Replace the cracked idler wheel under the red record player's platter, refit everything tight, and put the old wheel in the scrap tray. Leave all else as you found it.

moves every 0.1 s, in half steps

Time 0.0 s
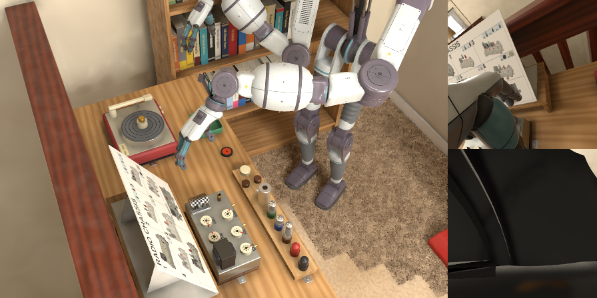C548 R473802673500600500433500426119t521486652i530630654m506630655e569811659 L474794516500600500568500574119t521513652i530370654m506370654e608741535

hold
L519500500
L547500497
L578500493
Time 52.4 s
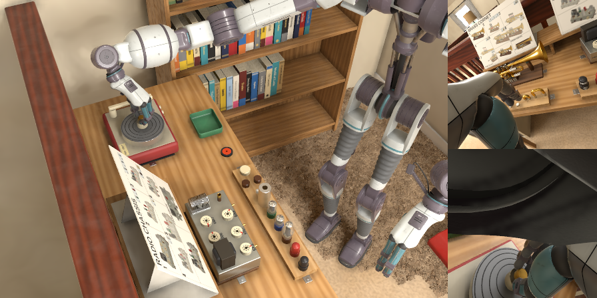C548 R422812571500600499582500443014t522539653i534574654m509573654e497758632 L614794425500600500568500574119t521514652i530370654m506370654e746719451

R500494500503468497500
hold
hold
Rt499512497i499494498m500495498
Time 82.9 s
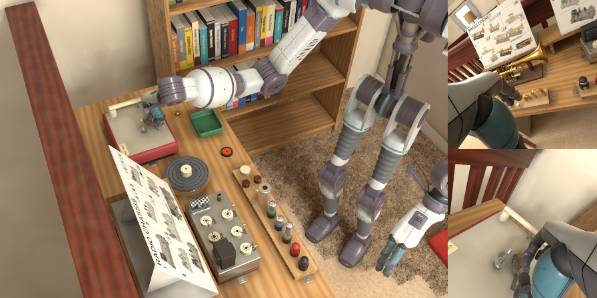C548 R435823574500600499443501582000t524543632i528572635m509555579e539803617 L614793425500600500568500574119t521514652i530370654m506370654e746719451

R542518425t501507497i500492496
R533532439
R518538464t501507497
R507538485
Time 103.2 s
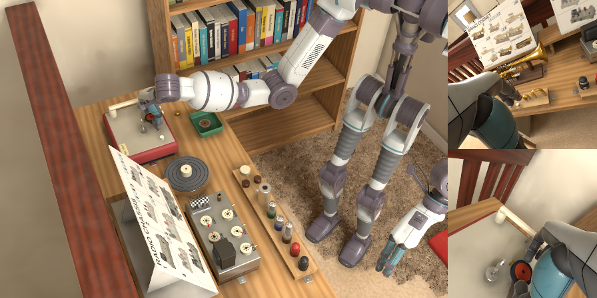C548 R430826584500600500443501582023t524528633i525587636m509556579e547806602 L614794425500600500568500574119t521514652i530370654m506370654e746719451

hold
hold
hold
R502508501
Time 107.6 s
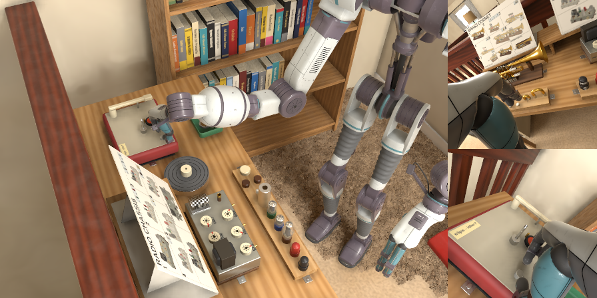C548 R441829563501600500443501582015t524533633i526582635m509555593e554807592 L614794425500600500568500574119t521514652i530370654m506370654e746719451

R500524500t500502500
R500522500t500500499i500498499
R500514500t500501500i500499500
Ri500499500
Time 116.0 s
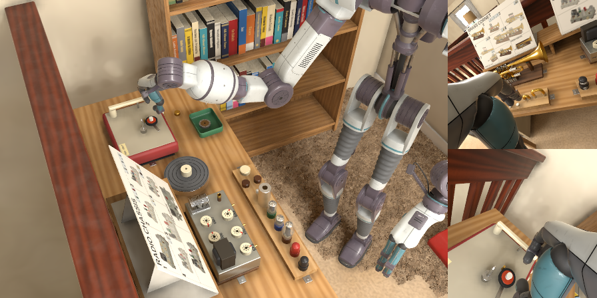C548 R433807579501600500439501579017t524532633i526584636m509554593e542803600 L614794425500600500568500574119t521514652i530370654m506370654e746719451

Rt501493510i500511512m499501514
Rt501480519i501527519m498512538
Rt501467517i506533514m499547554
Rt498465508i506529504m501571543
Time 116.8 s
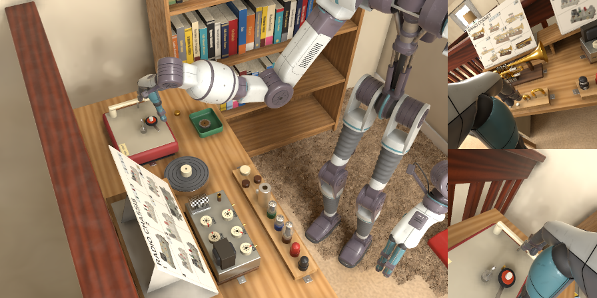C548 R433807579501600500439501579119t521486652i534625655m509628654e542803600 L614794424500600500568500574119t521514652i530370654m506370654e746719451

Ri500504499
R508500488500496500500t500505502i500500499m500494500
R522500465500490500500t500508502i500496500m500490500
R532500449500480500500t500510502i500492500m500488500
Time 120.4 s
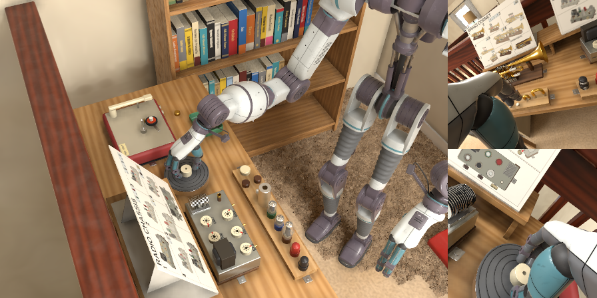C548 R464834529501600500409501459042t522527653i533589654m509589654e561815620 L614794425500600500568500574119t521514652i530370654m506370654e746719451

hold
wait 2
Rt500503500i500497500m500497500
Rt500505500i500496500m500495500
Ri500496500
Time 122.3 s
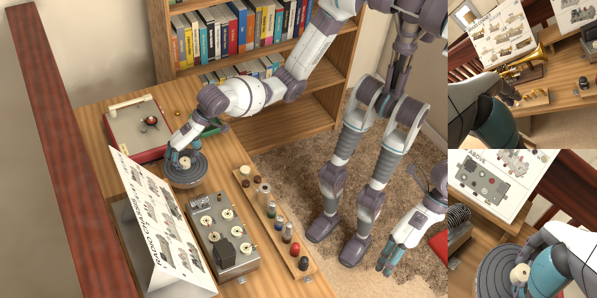C548 R464821529500600500409500458029t522534653i534583654m509583654e557813617 L614793424500600500568500574119t521514652i530370654m506370654e746719451

R494394506e451476483
R483396520
R464416539
R444448559
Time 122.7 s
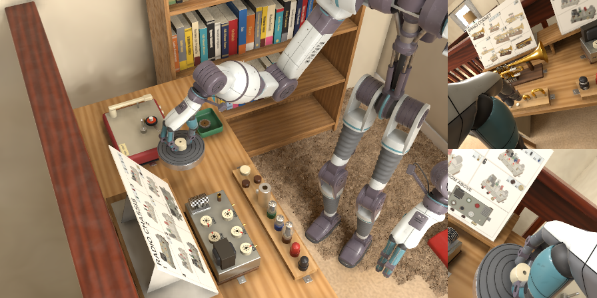C548 R462802531500600500409500458028t522534653i534582654m509583654e547808615 L614794424500600500568500574119t521514652i530370654m506370654e746719451

R429476573
R425490578
R423494580
R425498580
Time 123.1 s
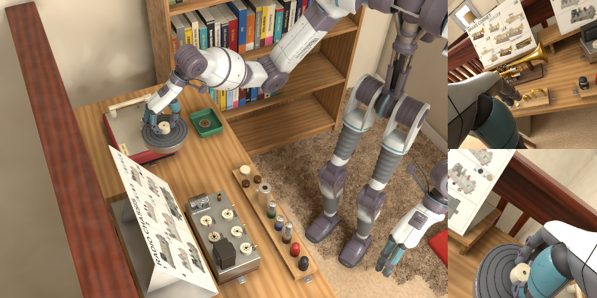C548 R445797548501600500409500458028t522534653i534582654m509583654e539804623 L614794425500600500568500574119t521514652i530370654m506370654e746719451

R425498578
R425498578
R428500577
R434502571
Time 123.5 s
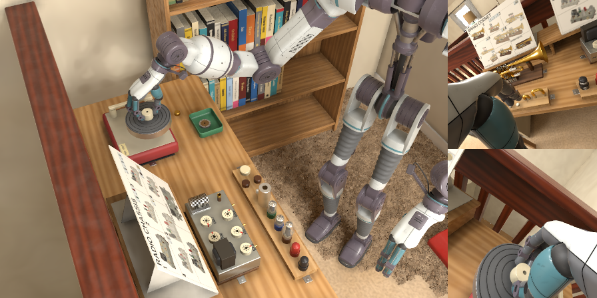C548 R429797564501600500409500458028t522535653i534582654m509583654e533799631 L614794424500600500568500574119t521514652i530370654m506370654e746719451

R451512553
R471524530
R492528510
Rt502532489
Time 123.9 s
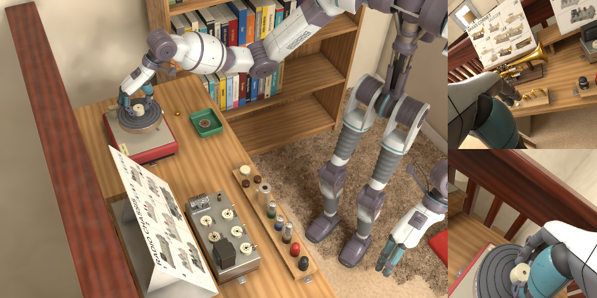C548 R422802572501600500409500458028t522535653i534582654m509583654e532798635 L614794425500600500568500574119t521514652i530370654m506370654e746719451

hold
R500496500
hold
R502504501
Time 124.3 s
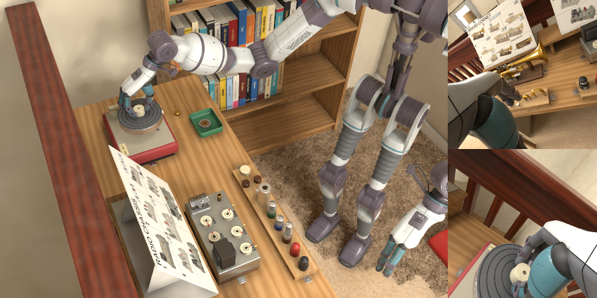C548 R422802572500600500409500458028t522534653i534582654m509583654e532798635 L614794425500600500568500574119t521514652i530370654m506370654e746719451

R504508501
R504512501
R502514501
R503516499
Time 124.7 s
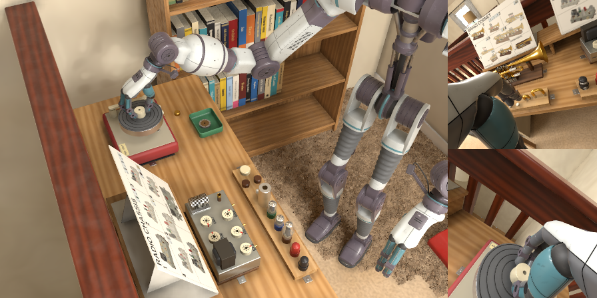C548 R423805572500600500409500458028t522534653i534582654m509583654e533799635 L614794425500600500568500574119t521514652i530370654m506370654e746719451

R502516501
R500510500
R500502500
hold
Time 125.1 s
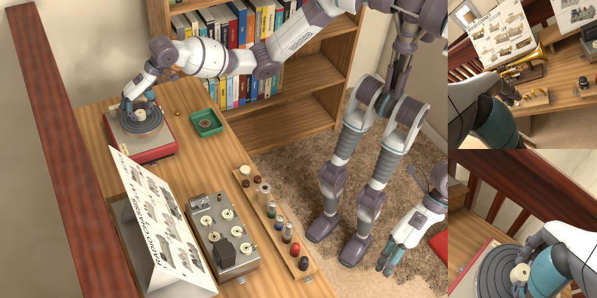C548 R423808572500600500409500458028t522534653i534582654m509583654e535800636 L614794425500600500568500574119t521514652i530370654m506370654e746719451

hold
hold
R500520500
R500540500
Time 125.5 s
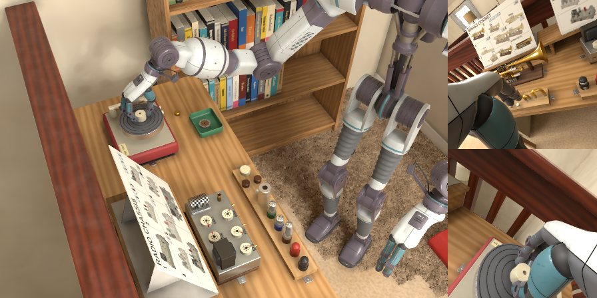C548 R423810572500600500409500458028t522534653i534582654m509583654e535800636 L614794424500600500568500574119t521514652i530370654m506370654e746719451

R500546500
R500534500
R500524500
R500518500
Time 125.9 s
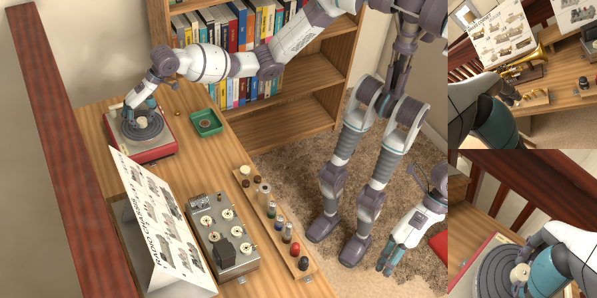C548 R423817572500600500409500458028t522534653i534582654m509583654e538802636 L614794424500600500568500574119t521514652i530370654m506370654e746719451

R500508500
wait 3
R500504500t501524492i498489497m500487495
Rt500508498i499496499m500495499
Rt500499500i500501500m500501500
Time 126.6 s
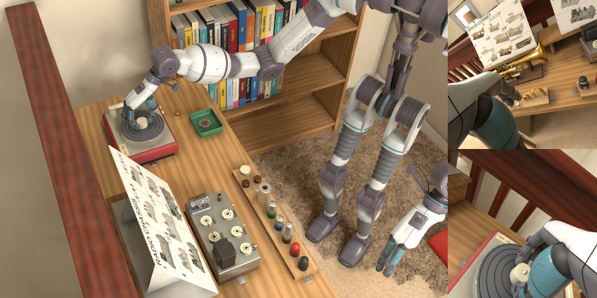C548 R423818572500600500409500458030t522533653i534583654m509583655e538802636 L614794425500600500568500574119t521514652i530370654m506370654e746719451

hold
Ri500501500m500501500
Rt500499500
Rt500498500i500502500m500502500
Rt500497500i500503500m500503500
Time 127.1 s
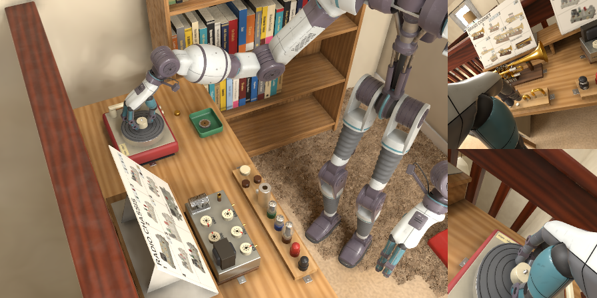C548 R423819572500600500409500458033t522531653i535584654m509585655e538802636 L614794425500600500568500574119t521514652i530370654m506370654e746719451

R500496500t500498500
R500482500t500498500m500500499
R502466501t500499500i499500500m500499500
R507446511500498500500t499500500i499499500
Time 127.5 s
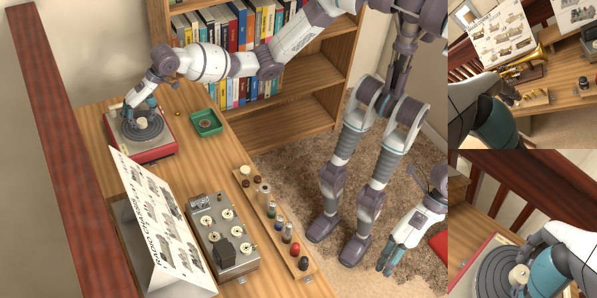C548 R423815572500600500409500458038t522529653i534587654m509587654e537802636 L614794425500600500568500574119t521514652i530370654m506370654e746719451

R517438525500494500500
R535454554501488498500e511500544
R554482577501480498500e535508566
R562500591501476498500
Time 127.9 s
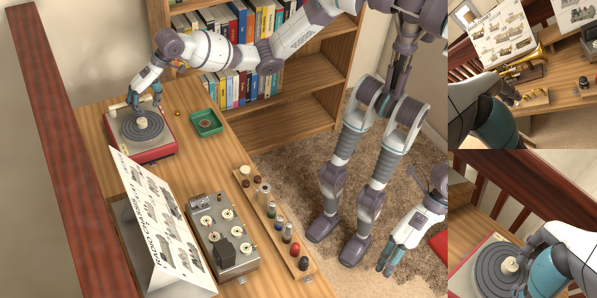C548 R430806582500600500413500451037t521529653i534586654m509587655e540801645 L614794424500600500568499574119t521514652i530370654m506370654e746719451

R564500593501476498500
R564502593499476497500
R563508589499474497500
R557526582501474498500e558504566
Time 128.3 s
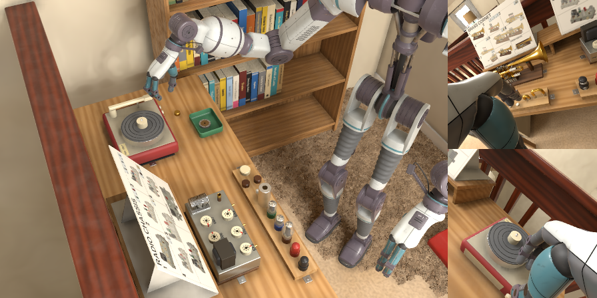C548 R443806601499600499423499436037t521529653i534586654m509587655e551802663 L614794425500600500568500574119t521514652i530370654m506370654e746719451

R549550569501474498500e559506551
R530580544501476496500e549508531
R513596519501478496500
R503590503501484498500i500501500
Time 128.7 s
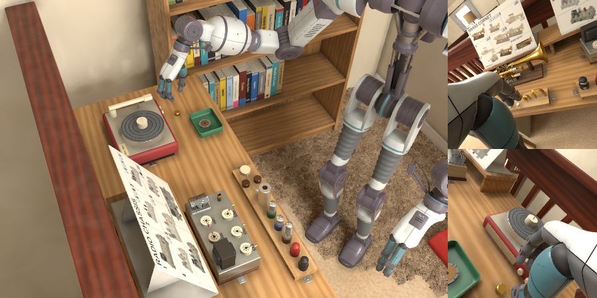C548 R450820611500600500435500424037t521529653i534586654m509587655e562804670 L614793425500600500568500574119t521514652i530370654m506370654e746719451

R500570500500492500500
R500536500
R502512501
R500500500500500500500
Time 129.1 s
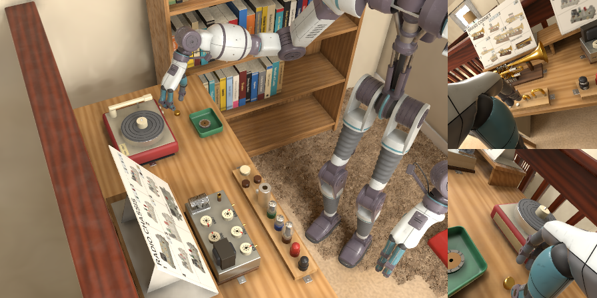C548 R450830611500600500438500421038t521529653i534587654m509587655e564805670 L614794424500600500568500574119t521514652i530370654m506370654e746719451

hold
R500504500t500501500m500498500
R500524500t500499500m500499500
R500546500t501506499i500498500m500497499
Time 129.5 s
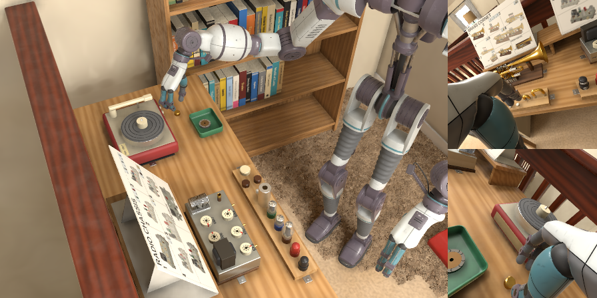C548 R450832611500600500438500421037t521529653i534587654m509586655e564805670 L614794424500600500568500574119t521514652i530370654m506370654e746719451

R502552501t500501500i500500501m500498500
R500544500t500502500i500497500e515510488
R500536500t500506499i499497499m500496499
R501530498t501516497i499492498m500494498
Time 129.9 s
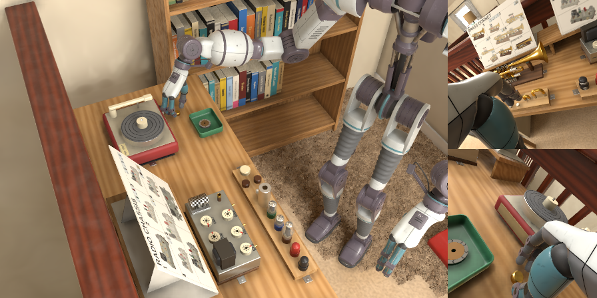C548 R450840611499600499438498421029t522533653i533584654m509581654e567807668 L614793425500600500568500574119t521514652i530370654m506370654e746719451

Rt501516497i499493499m500494498
R494508498t499494501i501502501m500505501
Rt499488503m500507502
Rt498487503i501506502m500508502
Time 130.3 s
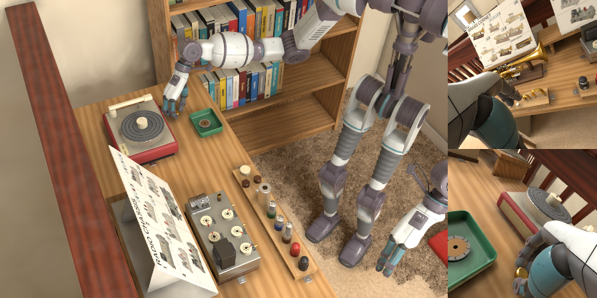C548 R450842611500600499438499421020t522539652i533581654m509579653e568807668 L614794425500600500568500574119t521514652i530370654m506370654e746719451

Rt498488503i501505502m500508502
Rt498488502i501504501m500508501
R496510499t499489501m499508501
R496512499t499489501m499509501
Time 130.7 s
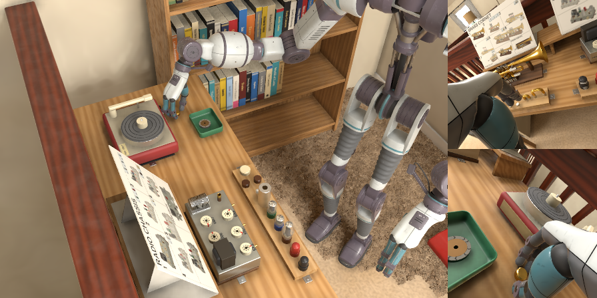C548 R451842611500600500438500421027t522535653i534583655m509581654e568807668 L614794425500600500568500574119t521514652i530370654m506370654e746719451

hold
Rt499490501i500503500m499509501
Rm499510501
hold
Rt500496501i500500501m500503501
R494508498t500502500i500496500m500496500
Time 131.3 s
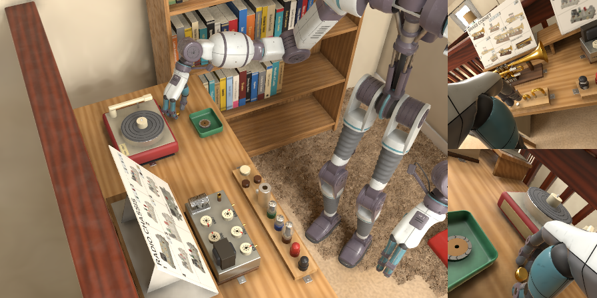C548 R451842611500600500438500421031t521532653i534584654m509582654e568807668 L614794425500600500568500574119t521514652i530370654m506370654e746719451

R494504498t500503500i500495500m500495500
Rt500505500i500494500m500495500
Ri500495500m500495500
Rt500505500i500495500m500495500
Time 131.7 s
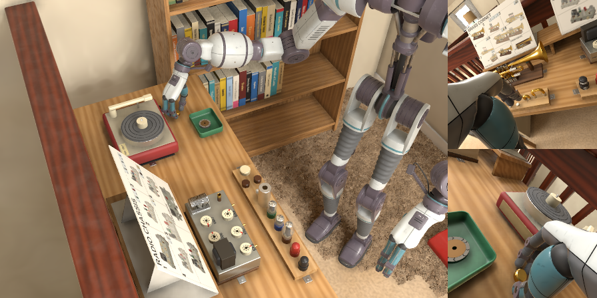C548 R450842611500600500438500421024t521534653i534579655m509576655e567807668 L614794424500600500568500574119t521514652i530370654m506370654e746719451

Rt500505500i500494500m500495500
Rt500505500i500494500m500495500
R500504500t500500499i500494500m500500499
Rt500503499i499498499m500498499
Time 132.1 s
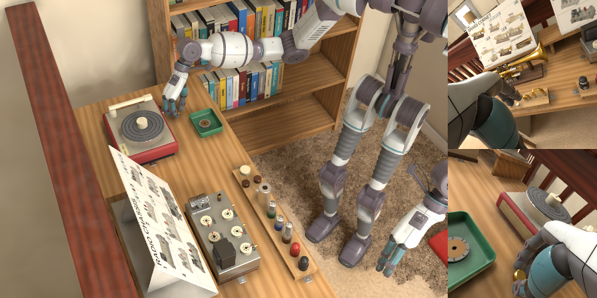C548 R450842611500600500438500421017t521536654i534573655m509572655e567807668 L614794425500600500568500574119t521514652i530370654m506370654e746719451

Rt501507499i499497499m500496499
Rt501512497i499496498m500495498
Rt501513497i499495498m499494497
R500502500
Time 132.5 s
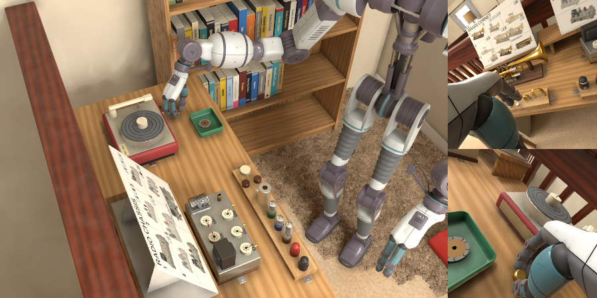C548 R450842611500600500438500421015t521537653i534573655m509572654e567807668 L614794425500600500568500574119t521514652i530370654m506370654e746719451

R500502500
Rm500495498
hold
hold
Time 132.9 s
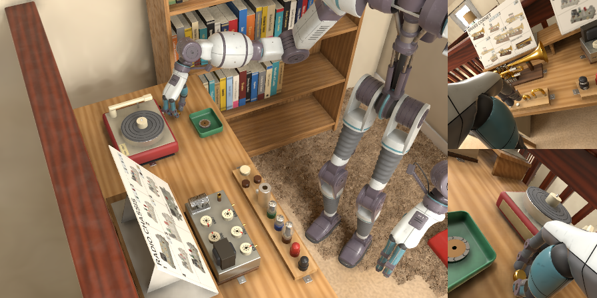C548 R450842611500600500438500421015t521537653i534573655m509571654e567807668 L614794424500600500568500574119t521514652i530370654m506370654e746719451

R500490500
R500474500
R500448500500496500500
R500430500500492500500
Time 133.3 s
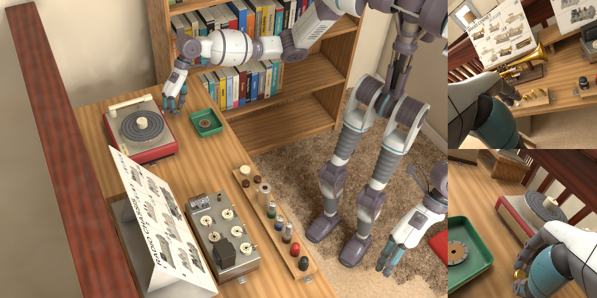C548 R450837611500600500439500421015t521537653i534573655m509571654e566806669 L614794424500600500568500574119t521514652i530370654m506370654e746719451

R499428502500480500500e466478520
R499436502500470500500
R499444502501464498500
R498448499499462497500
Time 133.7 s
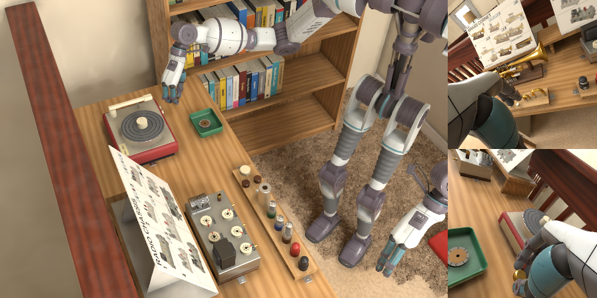C548 R450823611499600500455500411015t521537653i534573655m509571654e558800674 L614794425500600500568500574119t521514652i530370654m506370654e746719451

R498450499499460497500
R497452497501460498500
R491452489501462498500
R487456483501462498500
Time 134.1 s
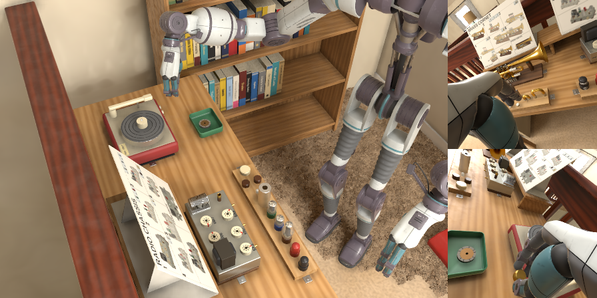C548 R449813610500600500482500402015t521537653i534573655m509571654e546792678 L614793425500600500568500574119t521514652i530370654m506370654e746719451

R482464477499462497500e435464487
R479470470499462497500e434466478
R474478464500462500500e434464471
R472484463500462500500
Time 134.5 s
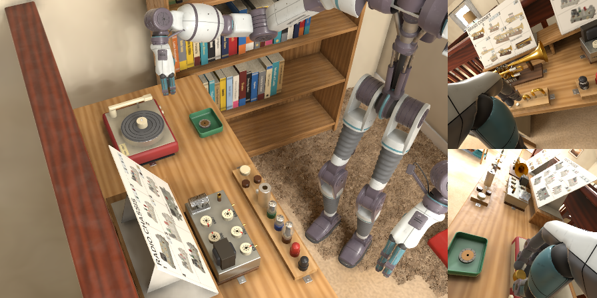C548 R445806604500600500510500400015t521537653i534573655m509571654e533785674 L614794425500600500568500574119t521514652i530370654m506370654e746719451

R473490461500462500500
R473498459501462498500
R470498458500462500500e437460460
R470498458500462500500e436448470
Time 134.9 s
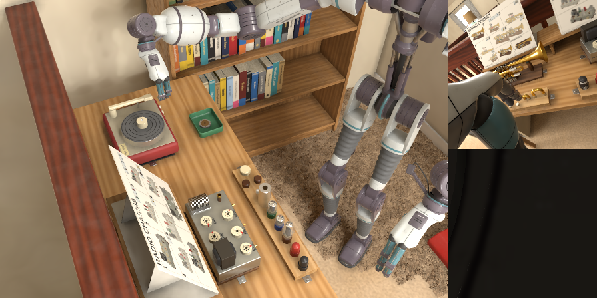C548 R439805595500600500537499407015t521537653i534573655m509571654e520776666 L614794425500600500568500574119t521514652i530370654m506370654e746719451

R471500461500462500500e438442471
R471498461500462500500e441442463
R471498461500462500500e444446452
R473500461500462500500e448450447
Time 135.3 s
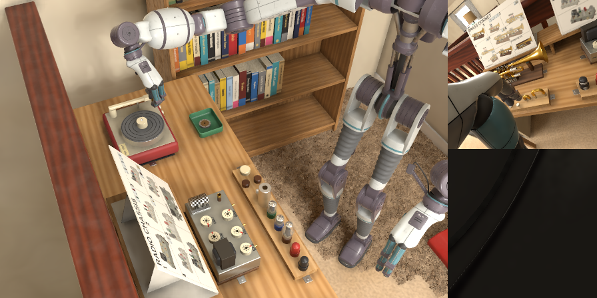C548 R433805587501600500562500421015t521537653i534573655m509571654e507764658 L614794425500600500568500574119t521514652i530370654m506370654e746719451

R472500459500462500500e453454440
R470500458500464500500e453452432
R467500453500466500500e458452418
R466498451499468502500e462450413
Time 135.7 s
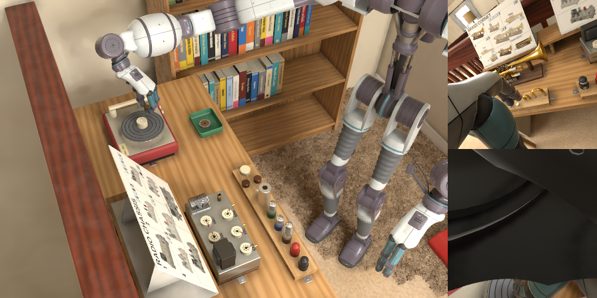C548 R427805578501600499580499440015t521537653i534573655m509571654e497754643 L614793425500600500568500574119t521514652i530370654m506370654e746719451

R473512459501480503500e474466428
R484524473e488488454
R493520489502498501500e497500478
hold
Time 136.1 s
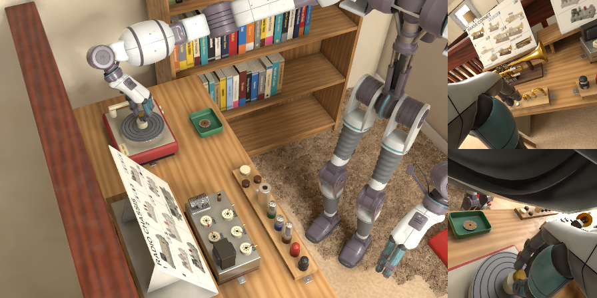C548 R423809571501600500586499448015t521537653i534573655m509571654e494750632 L614794424500600500568500574119t521514652i530370654m506370654e746719451

hold
R500500500
hold
R501502498
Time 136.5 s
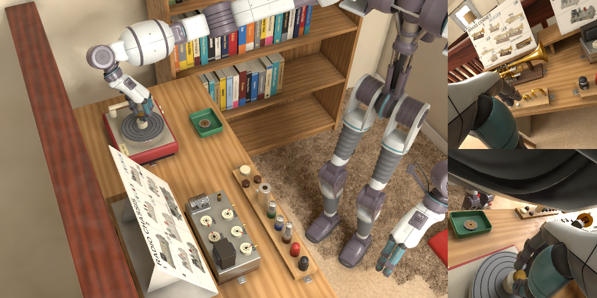C548 R423809571501600500586499449015t521537653i534573655m509571654e493750631 L614794425500600500568500574119t521514652i530370654m506370654e746719451

R501506498
R501510498
R501514498
R500514500
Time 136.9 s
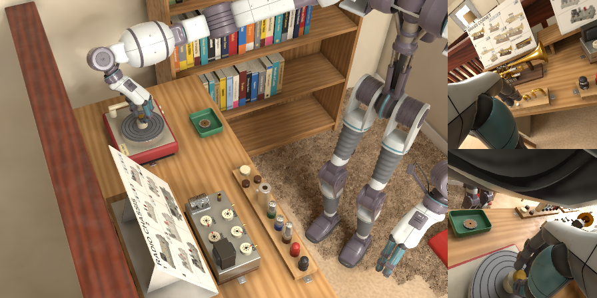C548 R423811571501600500586499449015t521537653i534573655m509571654e494750631 L614794425500600500568500574119t521514652i530370654m506370654e746719451

Rt499512497
R500502500
hold
hold
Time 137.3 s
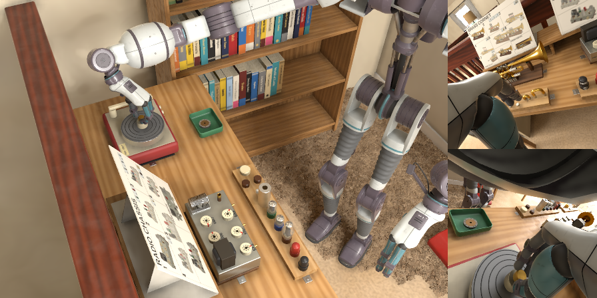C548 R423811571501600500586499448015t521537653i534573654m509571654e494751630 L614794425500600500568500574119t521514652i530370654m506370654e746719451

R500502500500522500500t501514496i499494498
R500502500499548502500t501515496m500494498
R500504500499574502500e527528596
R499504502497592501500i499493498
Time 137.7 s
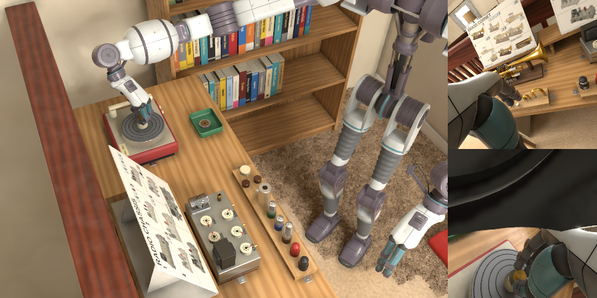C548 R423811571500600501566501425014t521538653i534573654m509571654e497754641 L614794424500600500568500574119t521514652i530370654m506370654e746719451

R499504502496600501500t501515496
R500504500496602501500
R500504500496598501500
R502504501495592503500
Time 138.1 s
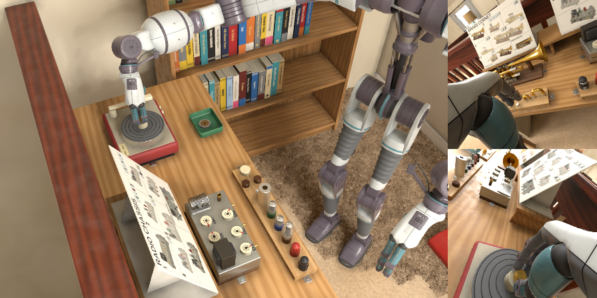C548 R422811571501600501501501400014t520538653i534572654m509572655e506758664 L614794425500600500568500574119t521514652i530370654m506370654e746719451

R503504499497588503500e551534561
R503504497497586503500e561578518
R503506497497588501500e568602485
R503504499497590501500t504515496i498495498m499492497e556586477
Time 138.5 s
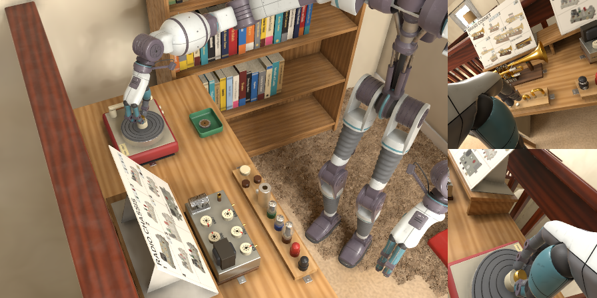C548 R422812572501600500442501419014t519538653i534572654m510572655e517771670 L614794425500600500568500574119t521514652i530370654m506370654e746719451

R503504499499592502500
R503506497501596503500
R501504496501602503500
R501504496501610503500
